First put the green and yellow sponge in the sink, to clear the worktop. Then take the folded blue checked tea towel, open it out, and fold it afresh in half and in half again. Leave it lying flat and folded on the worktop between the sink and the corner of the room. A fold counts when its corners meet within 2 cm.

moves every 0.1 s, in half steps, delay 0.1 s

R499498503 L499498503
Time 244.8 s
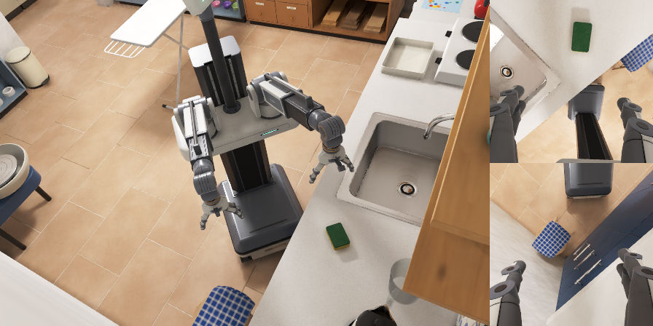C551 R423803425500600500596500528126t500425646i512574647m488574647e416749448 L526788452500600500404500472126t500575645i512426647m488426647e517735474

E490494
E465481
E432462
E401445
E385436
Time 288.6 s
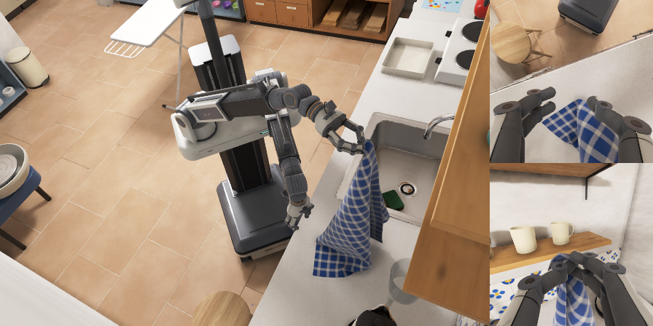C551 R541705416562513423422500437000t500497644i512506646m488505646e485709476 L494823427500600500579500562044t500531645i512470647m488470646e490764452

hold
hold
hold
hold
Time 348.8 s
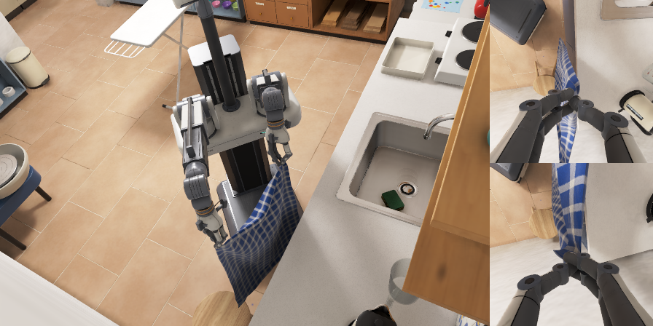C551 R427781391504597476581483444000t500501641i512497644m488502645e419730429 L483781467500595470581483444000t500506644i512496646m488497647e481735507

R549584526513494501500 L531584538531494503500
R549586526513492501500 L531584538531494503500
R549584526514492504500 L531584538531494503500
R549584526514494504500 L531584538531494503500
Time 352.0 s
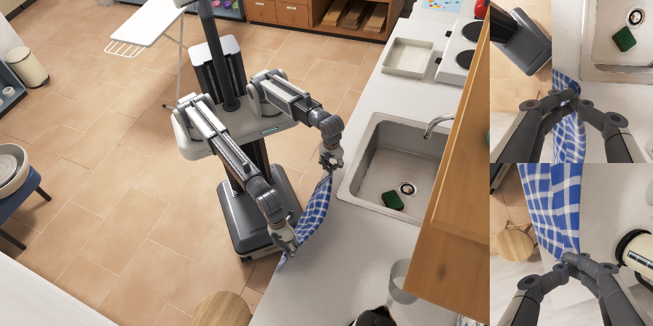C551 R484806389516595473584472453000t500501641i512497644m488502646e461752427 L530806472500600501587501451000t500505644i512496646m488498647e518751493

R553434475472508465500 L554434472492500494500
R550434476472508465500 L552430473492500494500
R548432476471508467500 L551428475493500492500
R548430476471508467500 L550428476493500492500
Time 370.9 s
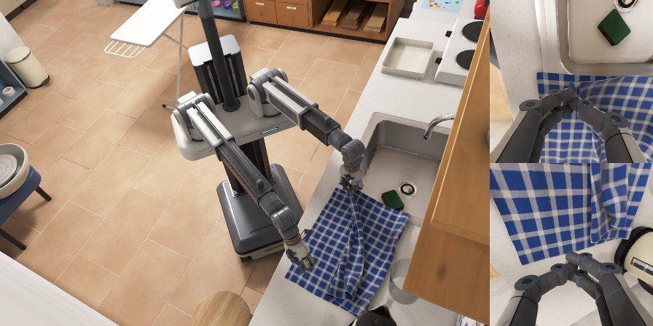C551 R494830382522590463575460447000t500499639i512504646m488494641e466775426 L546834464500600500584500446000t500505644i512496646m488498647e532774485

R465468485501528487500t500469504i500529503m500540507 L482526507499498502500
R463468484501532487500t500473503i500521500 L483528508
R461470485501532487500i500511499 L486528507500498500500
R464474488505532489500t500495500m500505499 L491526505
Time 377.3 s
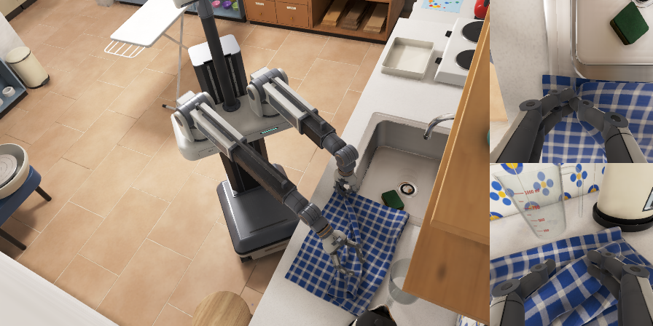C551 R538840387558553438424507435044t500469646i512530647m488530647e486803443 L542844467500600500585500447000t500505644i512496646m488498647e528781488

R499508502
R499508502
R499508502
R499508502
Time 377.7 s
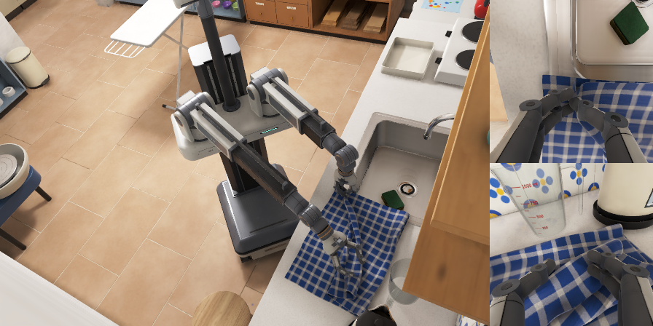C551 R539842387558553438424507435044t500469646i512530647m488530647e486805443 L542844467500600500585500447000t500505644i512496646m488498647e528781488

R499508502
R499508502
R501506503
R501506503
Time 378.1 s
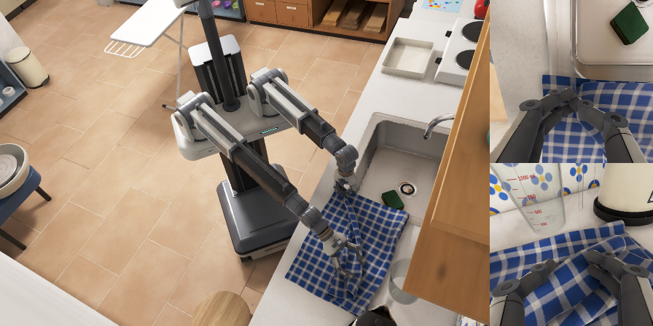C551 R539845387558553438424507435044t500469646i512530647m488530647e487807443 L542844467500600500585500447000t500505644i512496646m488498647e528781488

R499508502498500499500
R499508502
R499508502497500497500
R499508502497500497500
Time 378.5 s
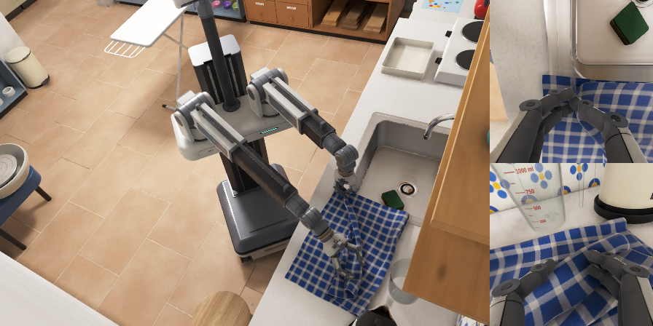C551 R539847387558552437424507435044t500469646i512530647m488530647e487810443 L542844467500600500585500447000t500505644i512496646m488498647e528781488

R499510502497500497500
R499496502500500500500
hold
hold
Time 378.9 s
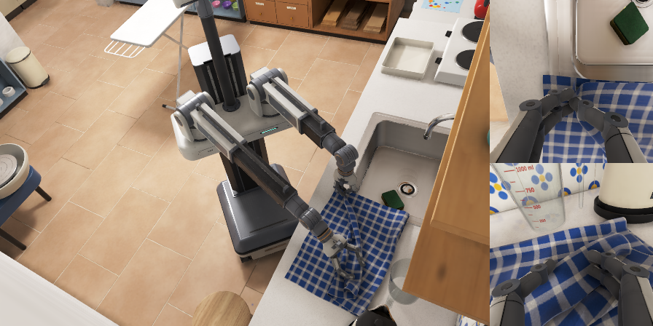C551 R539847387558551436424507435044t500469646i512530647m488530647e487810443 L542844467500600500585500447000t500505644i512496646m488498647e528781488

hold
hold
hold
R495498502499500497500
R486498507
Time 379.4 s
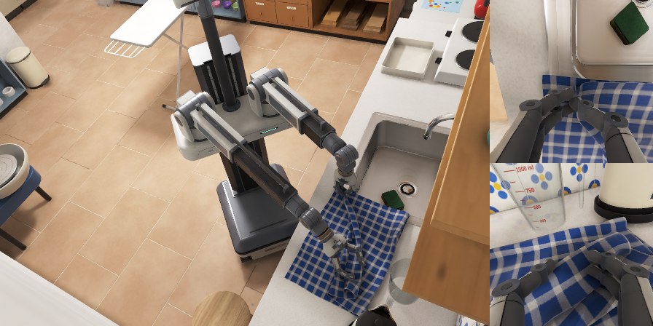C551 R539847387558551437424507435044t500469646i512530647m488530647e487810443 L542844467500600500585500447000t500505644i512496646m488498647e528781488

R478498510
R475498513
R475498513
R475498513
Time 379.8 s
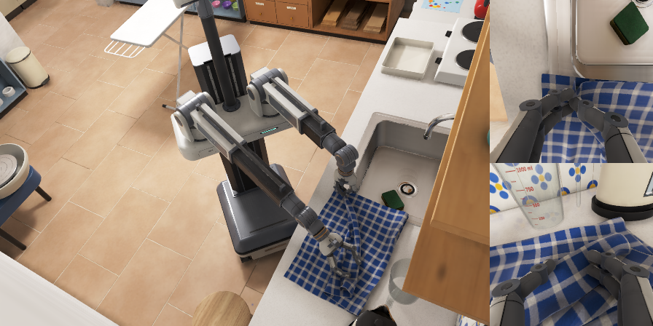C551 R535847389559550436424507435044t500469646i512530647m488529647e483811445 L542844467500600500585500447000t500505644i512496646m488498647e528781488

R475498513
R475498513m500501500
R475498513
R475498511
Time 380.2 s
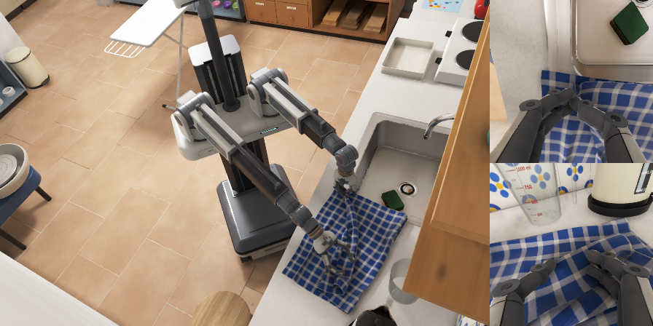C551 R530847391559550436424507435044t500469646i512530647m488529647e477811448 L542844467500600500585500447000t500505644i512496646m488498647e528781488

R475498511
R475498513m500502500
R475498513
R476498514
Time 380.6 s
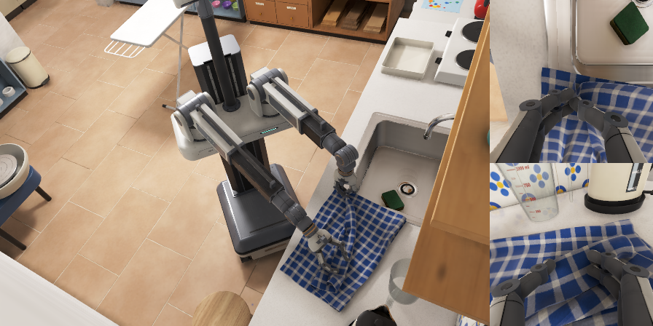C551 R525847393559550436424507435044t500469646i512530647m488530646e474810450 L542844467500600500585500447000t500505644i512496646m488498647e528781488

R475498513
R475498513
R478498510
R488498508
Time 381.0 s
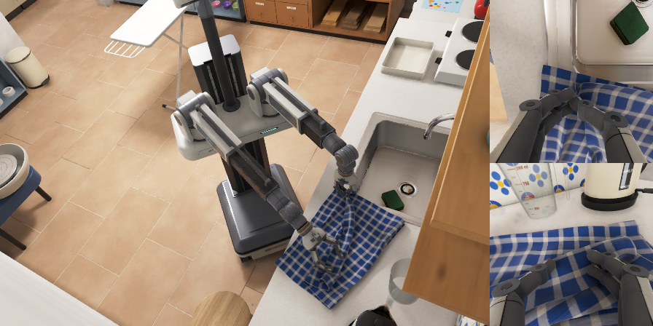C551 R520847396559550436424507435044t500469646i512530647m488530646e469810453 L542844467500600500585500447000t500505644i512496646m488498647e528781488

hold
R499498502
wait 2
R499494502
hold
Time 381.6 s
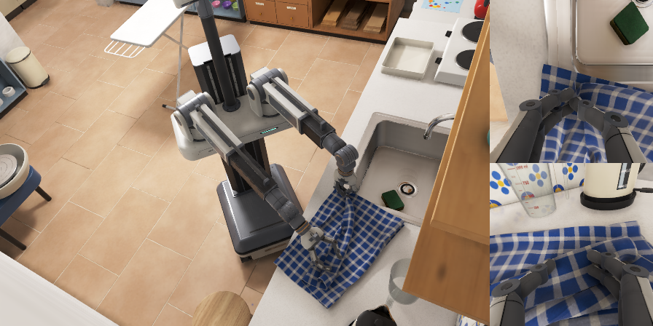C551 R520847396559550436424507435044t500469646i512530647m488530646e468810454 L542844467500600500585500447000t500505644i512496646m488498647e528781488

R499494502
hold
hold
Rm500500501
hold
Rm500499500
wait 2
R498480499t500498500i500502500m500502500
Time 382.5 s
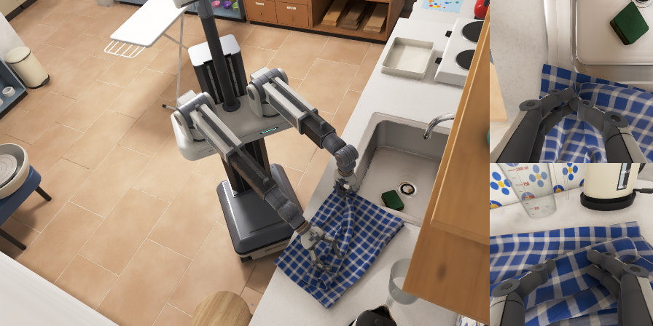C551 R520847396559550436424507435044t500469646i512530647m488530647e468810454 L542844467500600500585500447000t500505644i512496646m488498647e528781488

R497464497501500503500
R493464486507498518500
R487476475515494535500
R483486464522492545500
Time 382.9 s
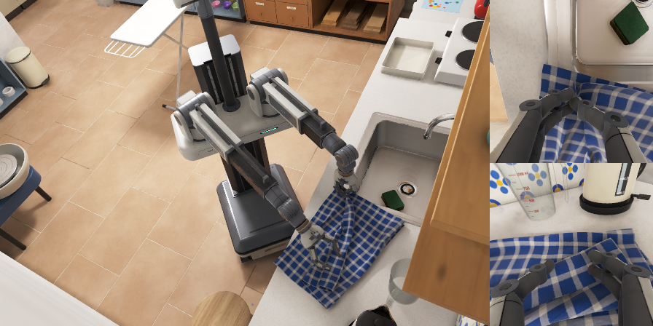C551 R519842394555557439424503435047t500467646i512531647m488531647e469804452 L542843467500600500585500447000t500505644i512496646m488498647e528781488

R482494461523490547500
R484504467521492542500
R487512475516494533500
R491520485509496519500
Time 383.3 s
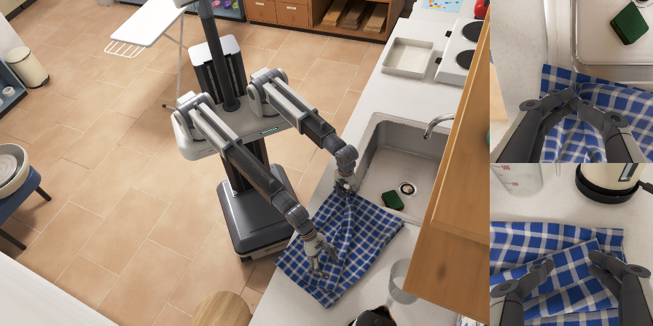C551 R516843387538579452430491430047t500467646i512532647m488532647e476792437 L542844467500600500585500447000t500505644i512496646m488498647e528781488

R495526496
R497518501
R499504502
hold
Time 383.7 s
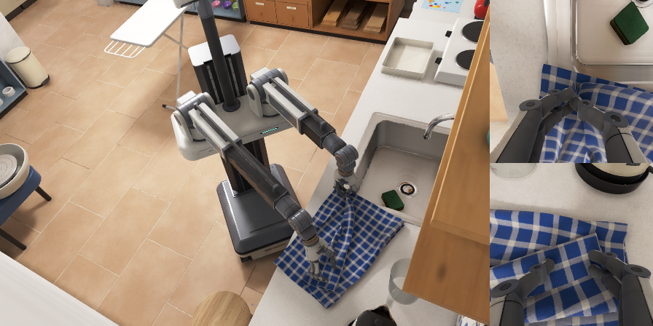C551 R515847386534582454431488428047t500467646i512532647m488532647e479794433 L542844467500600500585500447000t500505644i512496646m488498647e528781488

hold
hold
hold
R501496503
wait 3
R505498498495496496500
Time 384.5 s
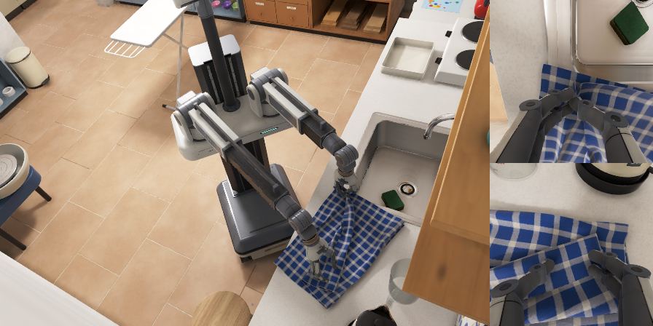C551 R515847386534582454431488428047t500467646i512532647m488532647e479794433 L542844467500600500585500447000t500505644i512496646m488498647e528781488

R510500493492492494500
R507500494494494495500
hold
hold
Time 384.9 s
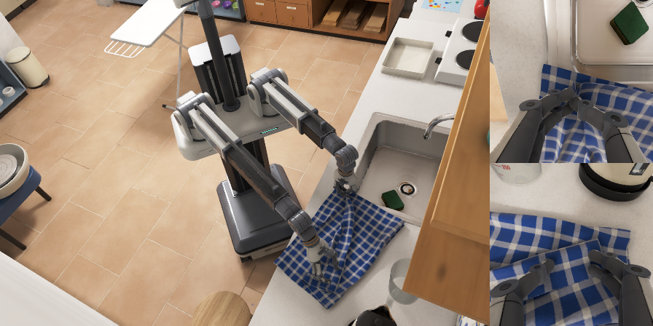C551 R517847384538580453433488426047t500467646i512532647m488532647e478795433 L542844467500600500585500447000t500505644i512496646m488498647e528781488

hold
R499498502
R499500502
R499502502
hold
R499500502
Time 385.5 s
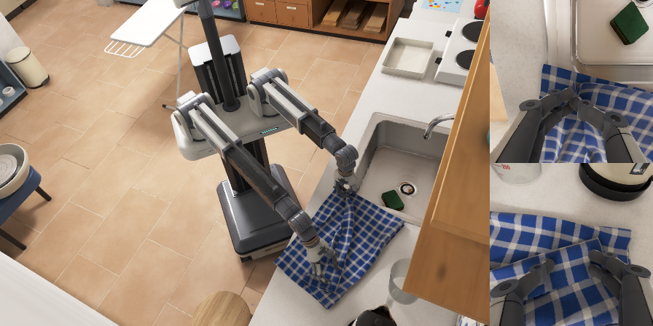C551 R517848384538579453433488426047t500467646i512532647m488532647e478796433 L542844467500600500585500447000t500505644i512496646m488498647e528781488

R499500502
R499502502t500499499
hold
R497500501
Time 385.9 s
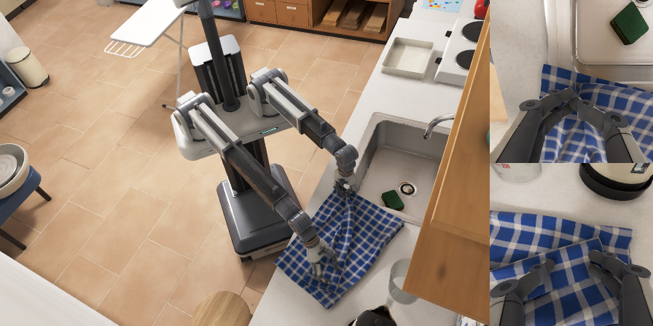C551 R517849384538579453433488427048t500467645i512532647m488532647e478796433 L542844467500600500585500447000t500505644i512496646m488498647e528781488

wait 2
Rt500504501i500495500m500495500
hold
R499500502i500495500m500495500
Rt500505500i500495500m500494500
Rt500505500i500495500m500494500
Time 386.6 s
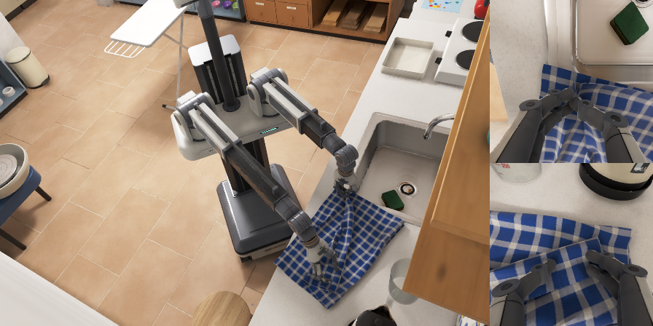C551 R517848385538579453433488426041t500470646i512527647m488528647e478796433 L542843467500600500585500447000t500505644i512496646m488498647e528781488

Rt500505500i500495500
Rt500505500i500495500m500494500
Rt500505500i500495500m500494500
Rt500506500i500495500m500494499
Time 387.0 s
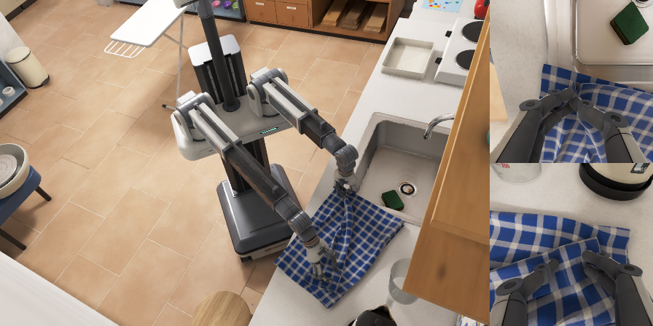C551 R517848384538579452433488427032t500474646i512522647m488525647e478796433 L542844467500600500585500447000t500505644i512496646m488498647e528781488

Rt500506500i500495500m500493499
Rt500506500i500495500m500493499
Rt500506500i500495500
Rt500506500i500495500m500494500
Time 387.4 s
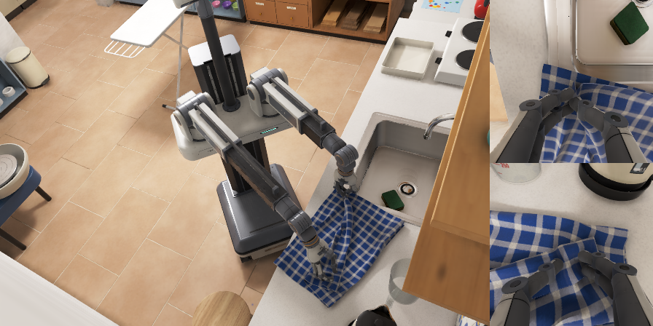C551 R517848384538579452433487427020t500481646i512516647m488521647e478796433 L542843467500600500585500447000t500505644i512496646m488498647e528781488

Rt500506500i500495500m500494500
Rt500506500i500495500m500499500
Rt500506499i500495500m500499499
R499500502t500506499i500495500
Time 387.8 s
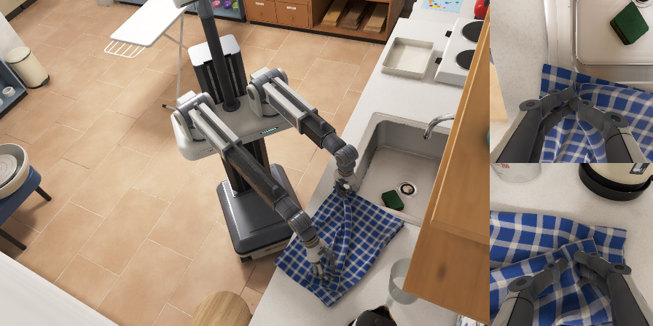C551 R517848384538579452433487427011t500488646i512510647m488520648e478796433 L542843467500600500585500447000t500505644i512496646m488498647e528781488

R499500502t500506499i500495500
R499500502500500500500t500505500i500495500
Rt500505500i500494500m500499500
Rt500505500i500494500
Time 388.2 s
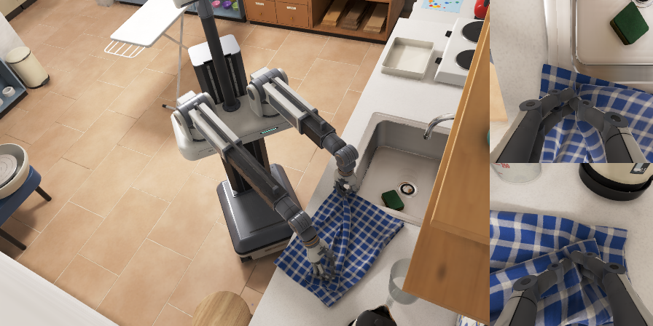C551 R517848384538579452433487426004t500492646i512506647m488521647e478796433 L542844467500600500585500447000t500505644i512496646m488498647e528781488

Rt500506499i500494499
Rt500513494i500489495m500490497
R497502501t500524486i500480489m500480493
Rt500531478i500473483m500474489
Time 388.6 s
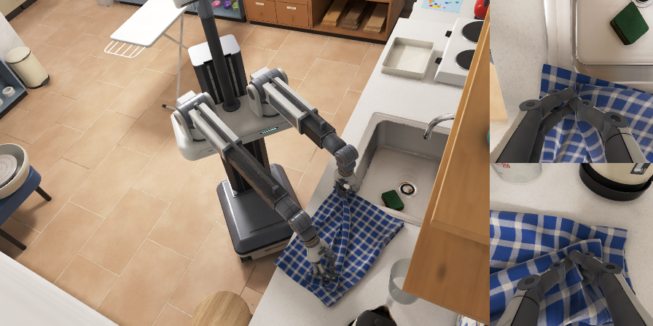C551 R517848385538579452433487426000t500495646i512505648m488519646e478796433 L542843467500600500585500447000t500505644i512496646m488498647e528781488

R497500501t500529480
R499500502500500500500i500475485m500480491
hold
R499500502497500501500
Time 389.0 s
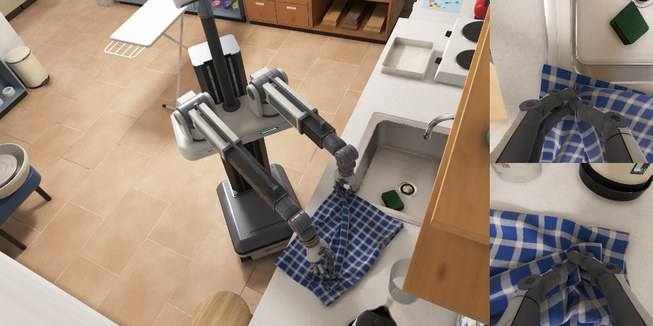C551 R517848384538579452434487426000t500497645i512503647m488514645e478796433 L542844467500600500585500447000t500505644i512496646m488498647e528781488

R499500502497500503500
hold
R497500501498500504500
R497500501496500505500
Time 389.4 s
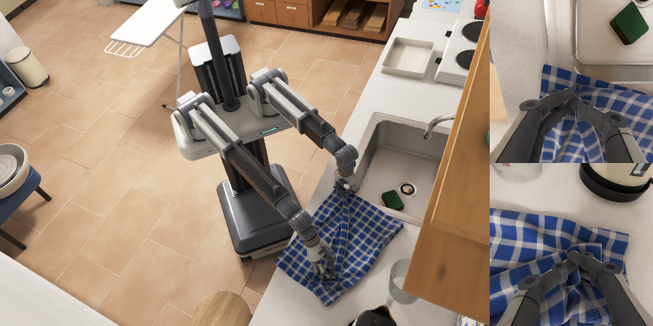C551 R517848385537579451434485427000t500497645i512503647m488514645e479797434 L542843467500600500585500447000t500505644i512496646m488498647e528781488

R499500502496500505500
R499502502496500505500
R497500501496500505500
R497500501493502506500
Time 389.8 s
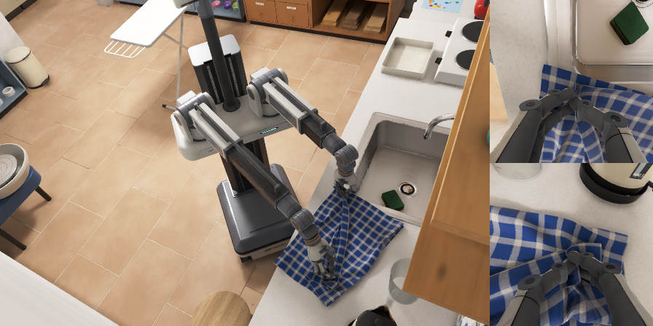C551 R517849385534578448435480427000t500497645i512503647m488514645e480797435 L542843467500600500585500447000t500505644i512496646m488498647e528781488

R497500501492502507500
R499500502493500506500
hold
R498500499499500502500
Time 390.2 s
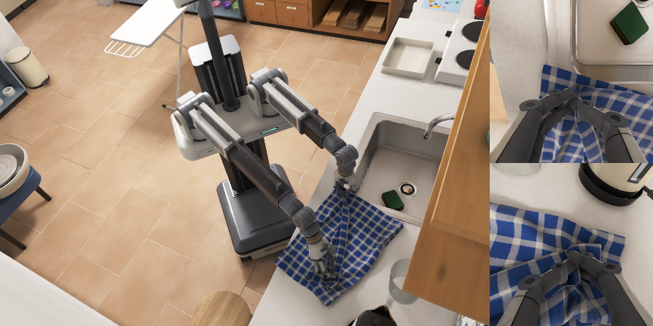C551 R517849385531577445435475428000t500497645i512503647m488514645e482798438 L542843467500600500585500447000t500505644i512496646m488498647e528781488

hold
hold
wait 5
R496490500 L500492500
R494476499 L503486497
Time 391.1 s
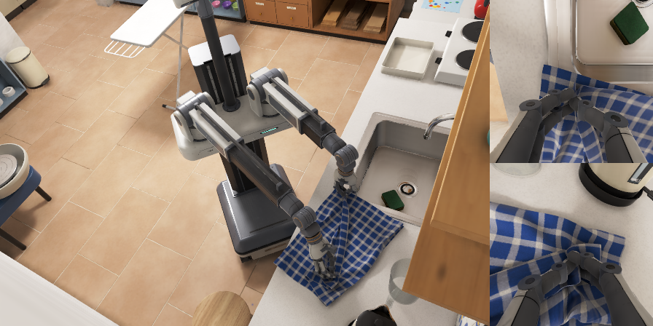C551 R517849385531577445436474428000t500497645i512503647m488514645e482798437 L542843467500600500585500447000t500505644i512496646m488498647e528781488

R493458497 L506480496
R490446498 L509474495
R489440500 L509472495
R492440499 L510472493
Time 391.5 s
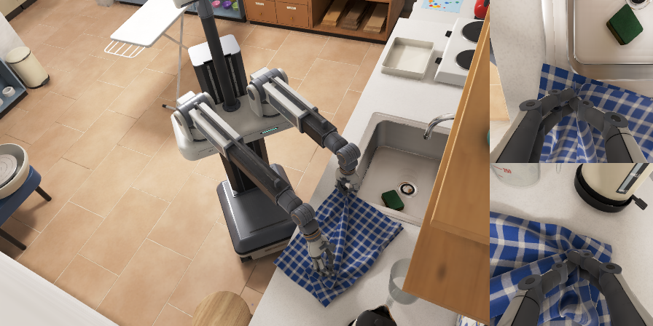C551 R516841384531577445436474428000t500497644i512503647m488513645e481792437 L543840465500600500585500447000t500505644i512496646m488498647e529779487

R492446499 L509474495
R492450499 L507476494
R494460499 L503480497
R496468500 L503486499
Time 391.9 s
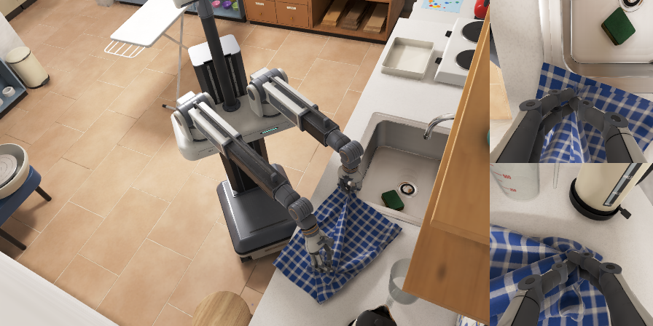C551 R514830384531577445436474428000t500497644i512503647m488513645e480783437 L545835464500600500585500447000t500505644i512496646m488498647e531775485

L502492501
R497492501
hold
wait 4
R501490498497500497500 L504486495
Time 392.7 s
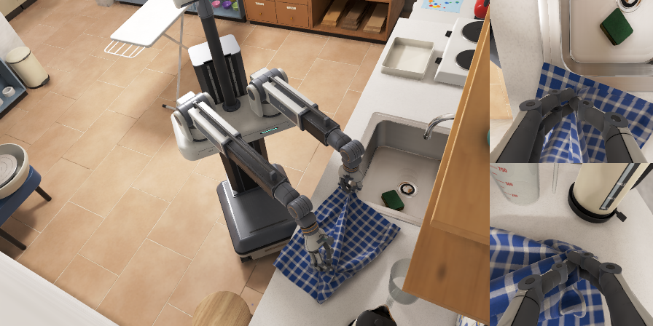C551 R514828383531577445436474428000t500497644i512503647m488513645e479779437 L546834463500600500585500447000t500505644i512496646m488498647e532773485

R504482495493500492500 L514476489498502499500
R509474489490500489500 L523462482497504497500
R511470485489500486500 L528454477495504496500
R512466483487500485500 L531450474495504496500
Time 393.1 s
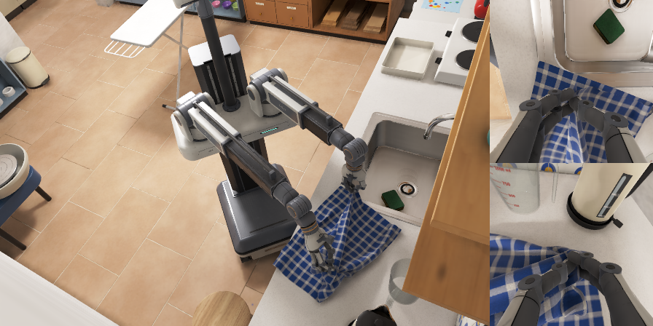C551 R516824381536572440434475429000t500497644i512503647m488513645e478779437 L550828460502600498584498446000t500505644i512496646m488498647e535768482

R514464484485500485500 L532450473497504497500
R515464485485500485500 L532450473497504497500
R514466482486500483500 L532450473495506496500
R513466482486500483500 L533450475
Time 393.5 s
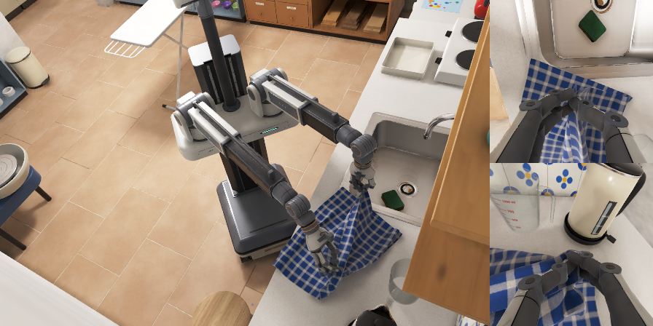C551 R519818378542563435432475432000t500497644i512502646m488513645e478779437 L556819454504600496582495443000t500505644i512496646m488498647e539762478

R512466483485500485500 L531448474495504498500
R514466484485500485500 L531448474495504498500
R515466485487500485500 L531450474495506496500
R514466484488500484500 L532450473497506497500
